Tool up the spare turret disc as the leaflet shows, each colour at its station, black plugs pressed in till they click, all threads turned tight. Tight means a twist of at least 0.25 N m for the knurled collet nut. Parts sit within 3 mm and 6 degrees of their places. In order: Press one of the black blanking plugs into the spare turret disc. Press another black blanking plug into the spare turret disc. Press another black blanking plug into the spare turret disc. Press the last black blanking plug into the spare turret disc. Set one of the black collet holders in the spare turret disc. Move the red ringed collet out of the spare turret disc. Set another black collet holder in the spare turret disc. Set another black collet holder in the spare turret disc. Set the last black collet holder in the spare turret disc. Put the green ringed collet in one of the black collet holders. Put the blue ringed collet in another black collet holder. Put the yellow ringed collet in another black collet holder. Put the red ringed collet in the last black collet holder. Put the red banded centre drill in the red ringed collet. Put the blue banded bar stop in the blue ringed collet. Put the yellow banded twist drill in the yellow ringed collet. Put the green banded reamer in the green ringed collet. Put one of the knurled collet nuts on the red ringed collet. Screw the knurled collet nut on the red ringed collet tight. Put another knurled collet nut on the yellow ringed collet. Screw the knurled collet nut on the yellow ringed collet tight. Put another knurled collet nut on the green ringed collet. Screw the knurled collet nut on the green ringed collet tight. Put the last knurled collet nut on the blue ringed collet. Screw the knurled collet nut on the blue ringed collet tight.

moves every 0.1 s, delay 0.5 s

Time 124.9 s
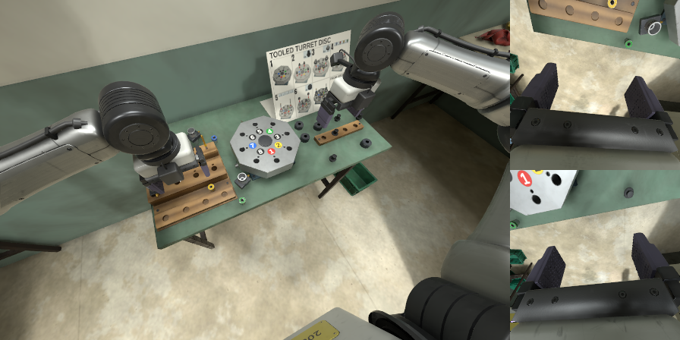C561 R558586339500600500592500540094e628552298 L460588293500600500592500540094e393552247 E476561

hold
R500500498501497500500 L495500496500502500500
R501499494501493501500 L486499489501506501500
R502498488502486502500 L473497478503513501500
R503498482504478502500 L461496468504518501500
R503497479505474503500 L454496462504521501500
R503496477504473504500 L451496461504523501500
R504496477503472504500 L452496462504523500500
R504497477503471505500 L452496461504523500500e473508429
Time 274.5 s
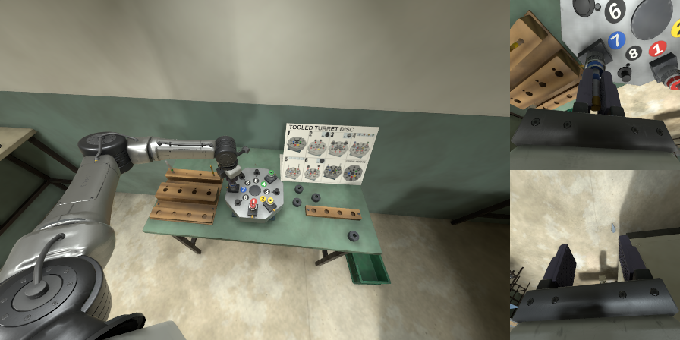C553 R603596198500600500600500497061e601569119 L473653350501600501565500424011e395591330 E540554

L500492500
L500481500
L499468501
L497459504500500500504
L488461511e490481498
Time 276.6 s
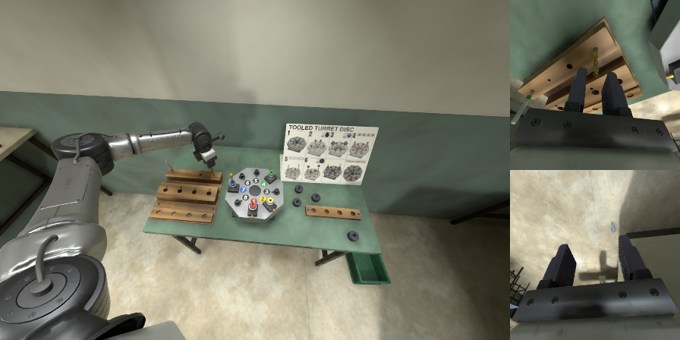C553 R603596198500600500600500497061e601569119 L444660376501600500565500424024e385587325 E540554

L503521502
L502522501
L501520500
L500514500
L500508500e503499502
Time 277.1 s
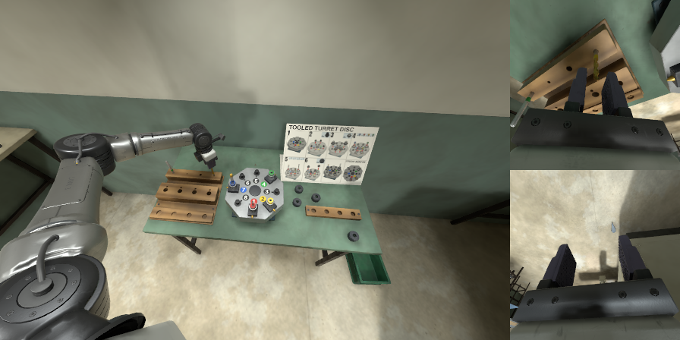C553 R603596198500600500600500497061e601569119 L444662376501600501565500424024e386589326 E540554

Le502498502
hold
hold
L500500500500500500476
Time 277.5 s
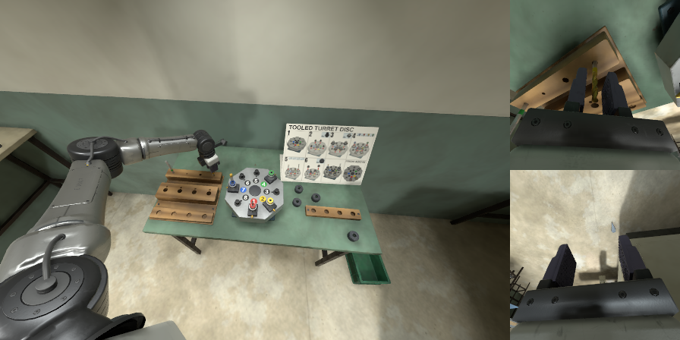C553 R603596198500600500600500497061e601569119 L445671377501600500565500424024e389593327 E540554

L500500500
hold
hold
hold
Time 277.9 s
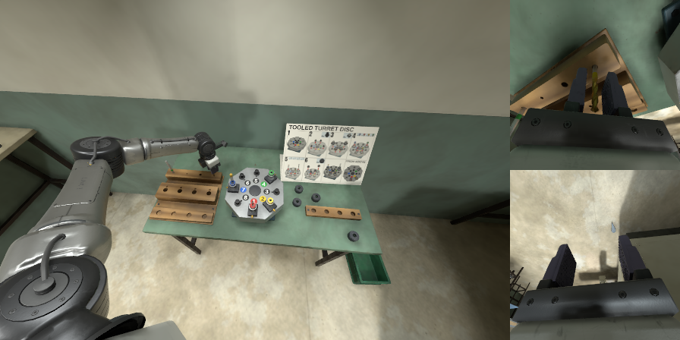C554 R605594198500600500600500496061e603568119 L449671378501600501564500423024e393591329 E540554

hold
hold
hold
hold
hold
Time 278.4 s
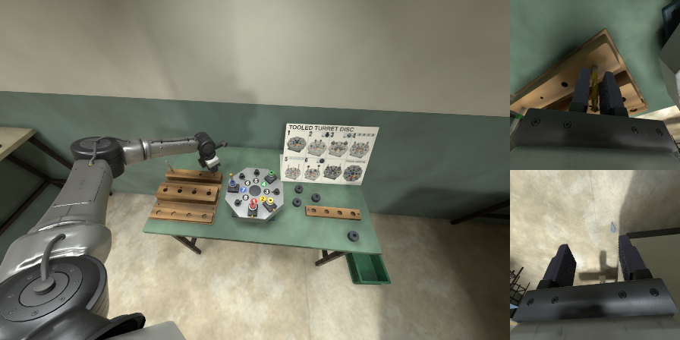C553 R603596198500600500600500497061e601569119 L445672377501600501565500424008e389592327 E540554

L500494500
L500486500
L501474500
L503463499
L508455495
L516452489
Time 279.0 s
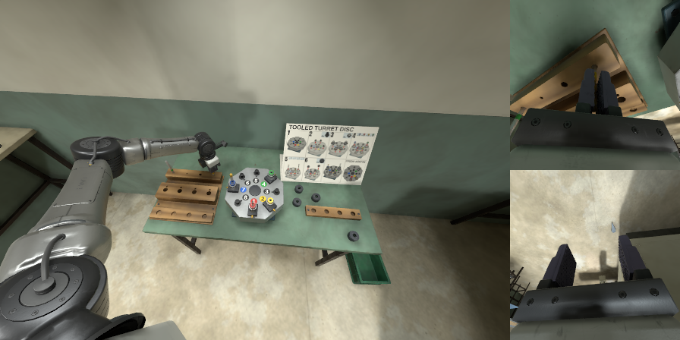C553 R603596198500600500600500497061e601569119 L445672377501600500565500424007e389592327 E540554

L527457481
L537466474
L544477469
L547485467e521501511
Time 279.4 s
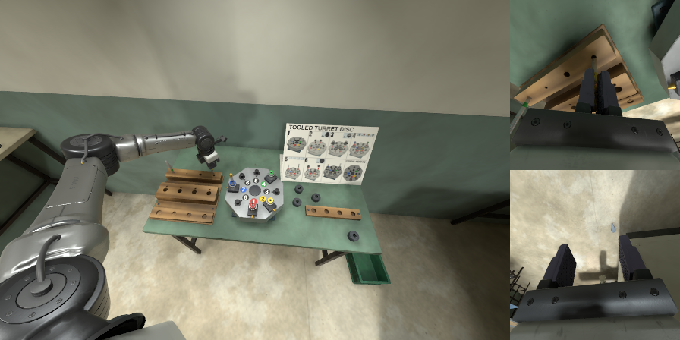C553 R603596198500600500600500497061e601569119 L446659376501600501565500424007e386587326 E540554

L549490466e527502513
L549492466
L549495465
L549495465
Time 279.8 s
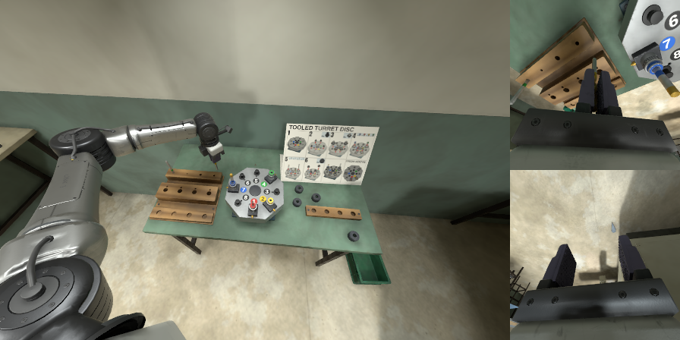C554 R605594198500600500600500496061e603568119 L463641369500600501564500423007e393583330 E540554

L549496465
L549496465
L547498467e546505507
L542501470
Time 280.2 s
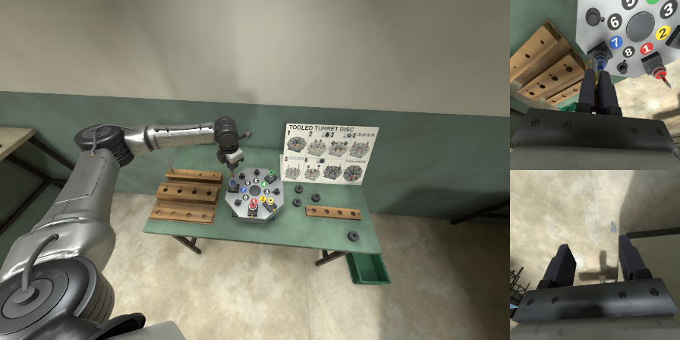C554 R605594198500600500600500496061e603568119 L484636354500600501564500423007e406585336 E540554

L530505479
L518508487
L507506494
hold
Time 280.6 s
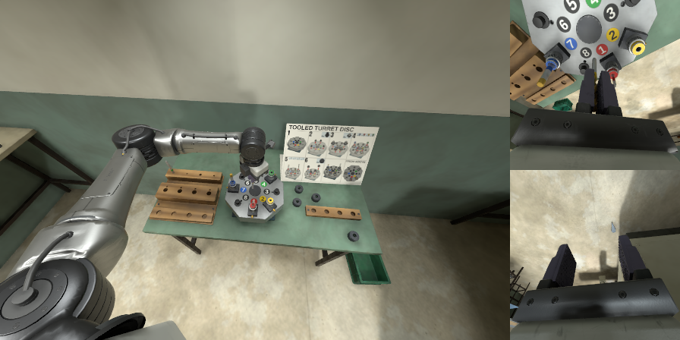C553 R603596198500600500600500497061e601569119 L502636337500600501565500424007e422591338 E540554

hold
hold
L502501501
L503503503
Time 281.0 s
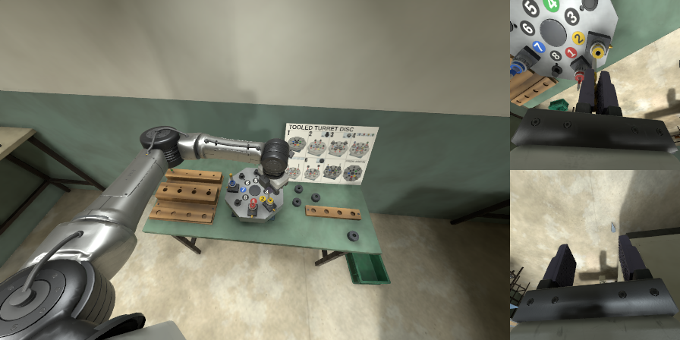C553 R603596198500600500600500497061e601569119 L513638329500600501565500424007e432593338 E540554

L503505503
L502507502
L501510500
L500513500
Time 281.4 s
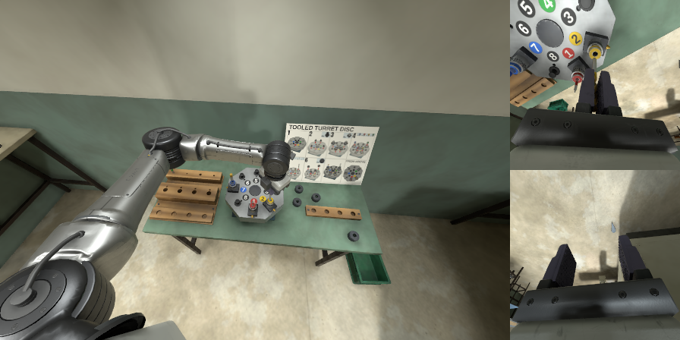C553 R603596198500600500600500497061e601569119 L513638329501600501565500424007e432593338 E540554

L500515500
L500516500
L500514500
L500511500
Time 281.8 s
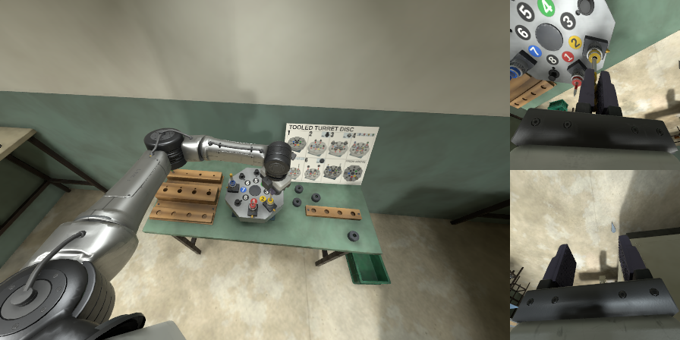C553 R603596198500600500600500497061e601569119 L514641330501600501565500424007e433594338 E540554

hold
hold
L500501500
hold
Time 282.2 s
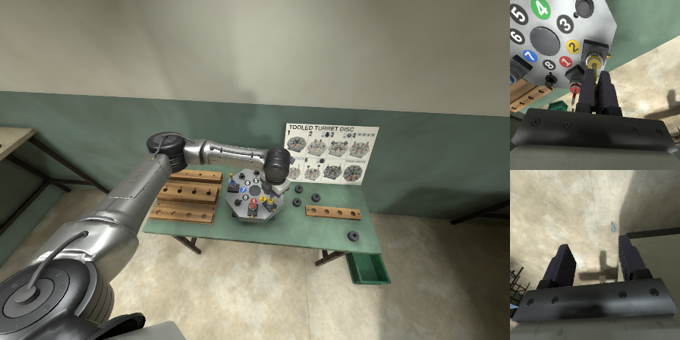C553 R603596198500600500600500497061e601569119 L514648330500600500565500424007e433598337 E540554

L500501500500500500510
L500501500500500500509
hold
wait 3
L500498500
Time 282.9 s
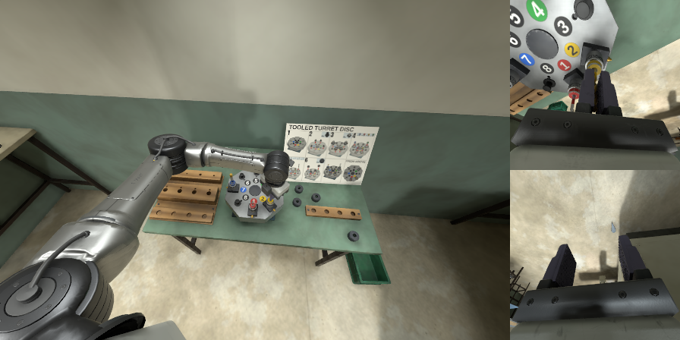C554 R605594198500600500600500496061e603568119 L518648331500600500564500423007e437597338 E540554

L500491500
L500482501
L499470501
L497460501500500500510e497479505
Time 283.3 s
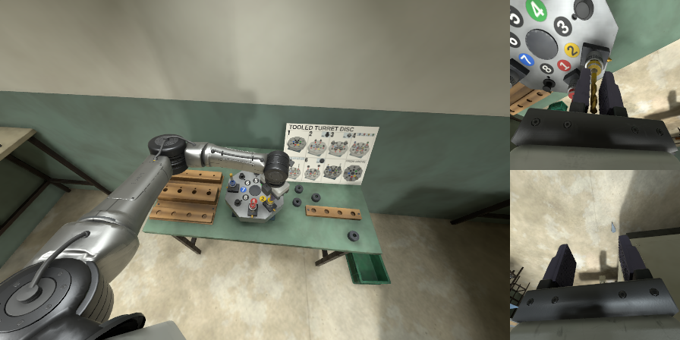C553 R603596198500600500600500497061e601569119 L514650330500600500565500424016e433598337 E540554

L489456505
L478459509
L464471515
L453485519
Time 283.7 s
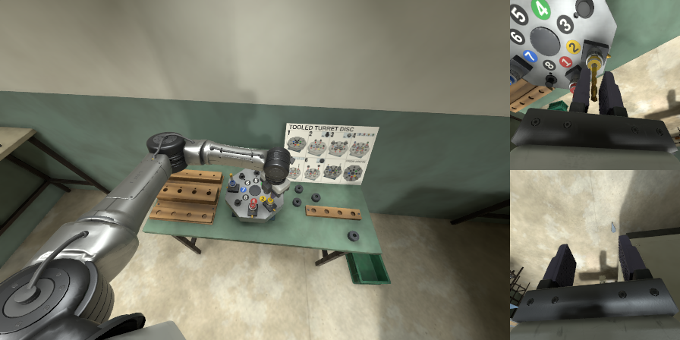C553 R603596198500600500600500497061e601569119 L514642330501600500565500424016e433595338 E540554

L447499521
L446508522
L446513522
L447514522
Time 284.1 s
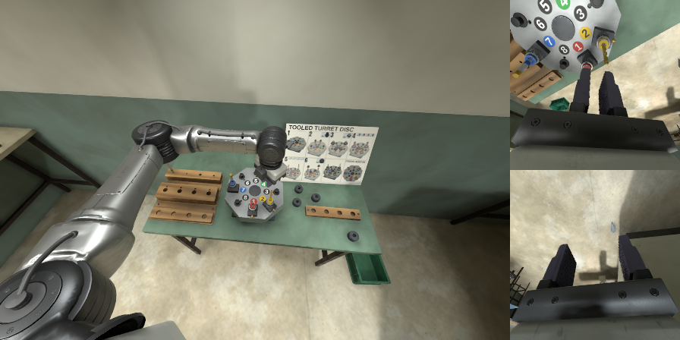C554 R605594198500600500600500496061e603568119 L509624335501600501564500423023e427585341 E540554

L447515522
L446515522
L446515522
L446515522
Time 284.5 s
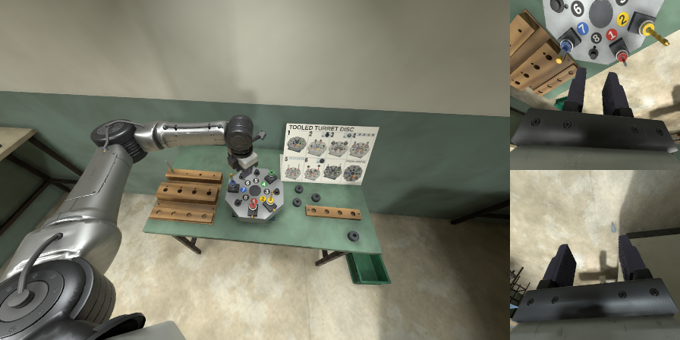C553 R603596198500600500600500497061e601569119 L482628343501600501565500424026e400584333 E540554

L447515522
L446515522
L446515522
L446515522
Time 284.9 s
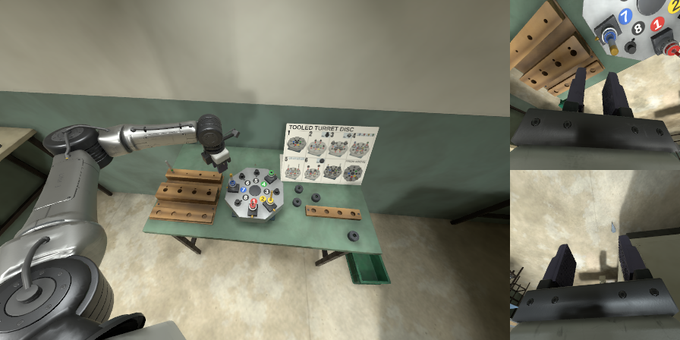C553 R603596198500600500600500497061e601569119 L458634353501600500565500424026e381581324 E540554

L447515522
L447515522
L446515522
L446515522
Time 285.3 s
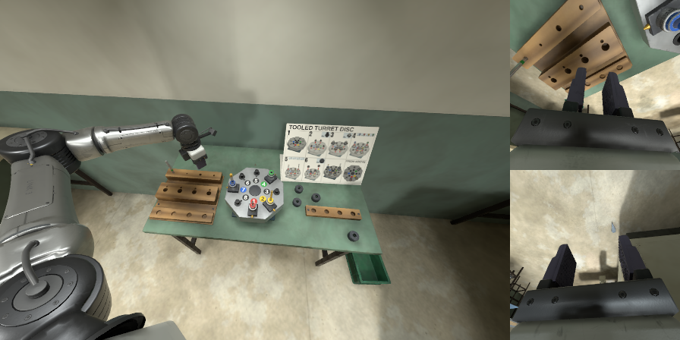C553 R603596198500600500600500497061e601569119 L434641362501600500565500424026e370576315 E540554

L449516521
L455519519
L469518513500500501500
L483514507
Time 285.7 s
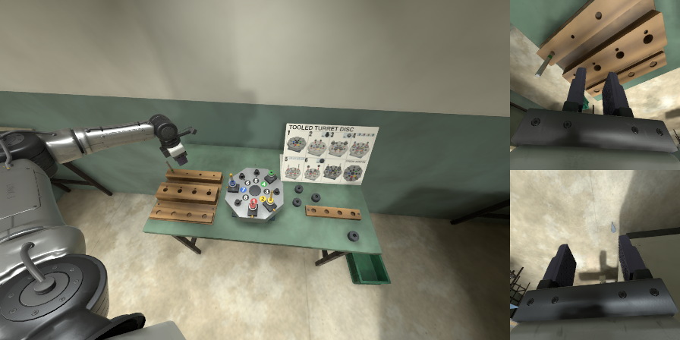C553 R603596198500600500600500497061e601569119 L411647372501600500565500424026e364573310 E540554

L493508503
hold
hold
hold
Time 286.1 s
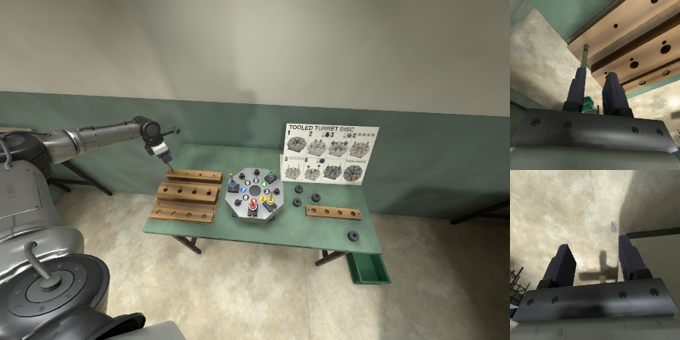C553 R603596198500600500600500497061e601569119 L392655379500600500565500424026e365574310 E540554

hold
L501504500
L501509500
L501516500
L501521500
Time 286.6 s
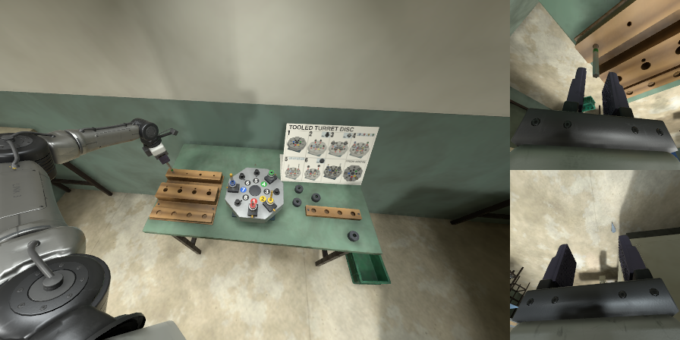C553 R603596198500600500600500497061e601569119 L390657380500600500565500424026e365575311 E540554

L501522500
L500520500
L500514500
L500508500
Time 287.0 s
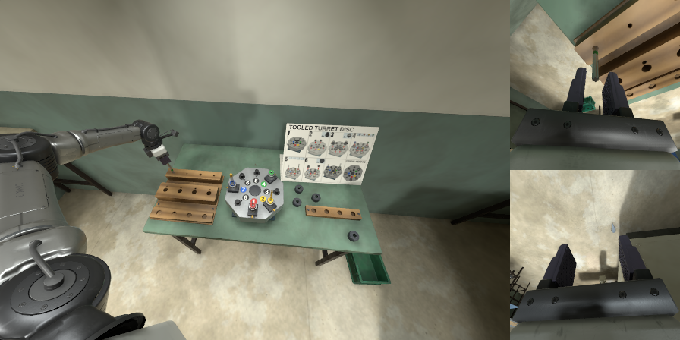C553 R603596198500600500600500497061e601569119 L390661380500600500565500424026e366576312 E540554

hold
hold
L500500500500500500474
hold
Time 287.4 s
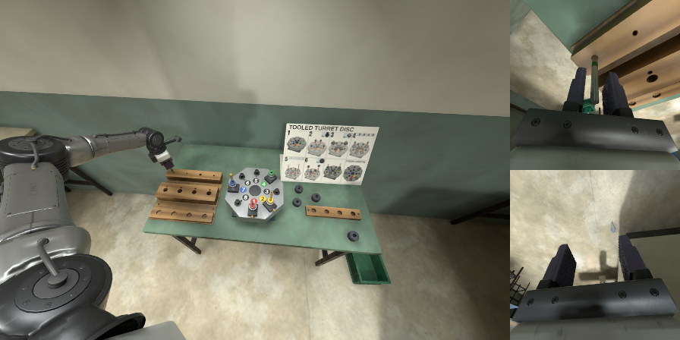C553 R603596198500600500600500497061e601569119 L390669380500600500565500424026e369580314 E540554

hold
hold
hold
hold
hold
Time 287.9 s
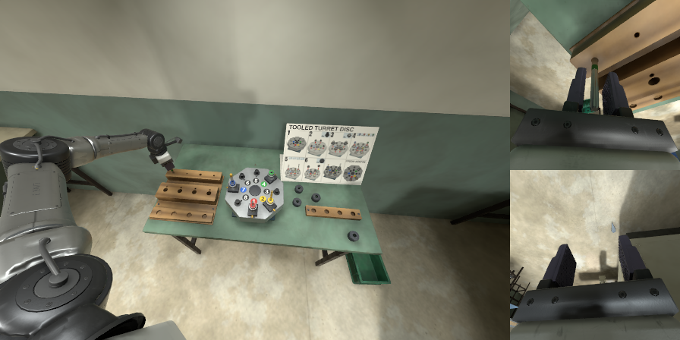C553 R603596198500600500600500497061e601569119 L390670380500600500565500424026e369580314 E540554

hold
L500494500
L500486500
L502474500
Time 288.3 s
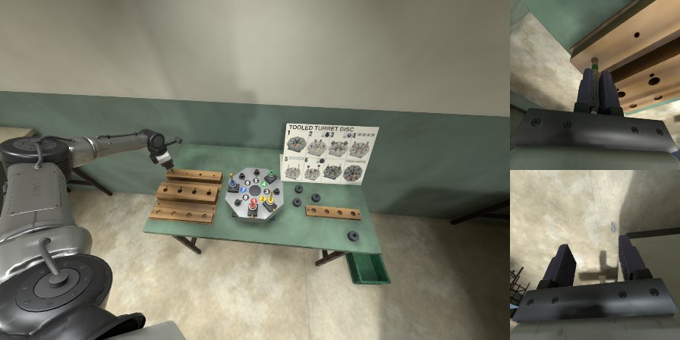C553 R603596198500600500600500497061e601569119 L390670380500600500565500424009e369580314 E540554

L506464500
L516458498500500499500
L527458496
L540464494
L550473493
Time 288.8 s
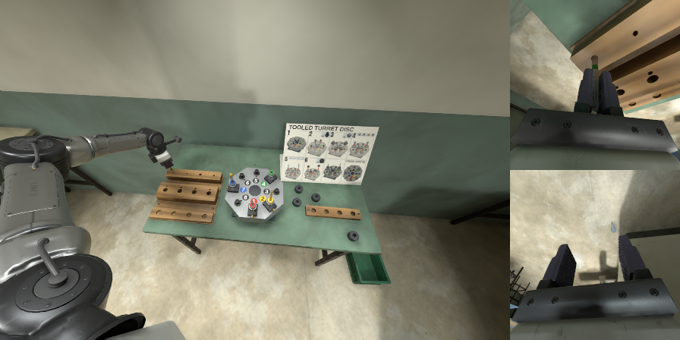C553 R603596198500600500600500497061e601569119 L390666380500600500565500424009e367578313 E540554

L556482493
L558489492
L560493492
L560494492
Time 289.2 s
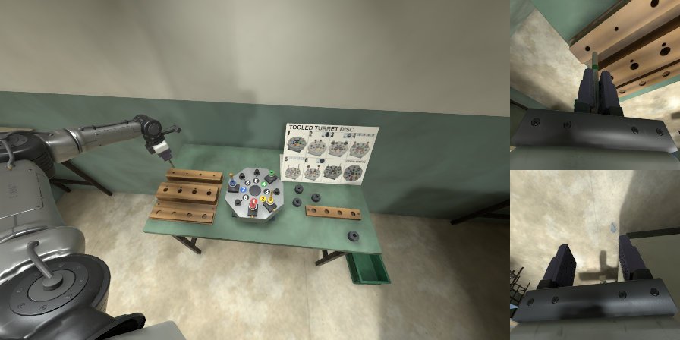C553 R603596198500600500600500497061e601569119 L399648379500600501565500424009e365573311 E540554

L560494492e528513521
L560494492
L559494492
L559495491
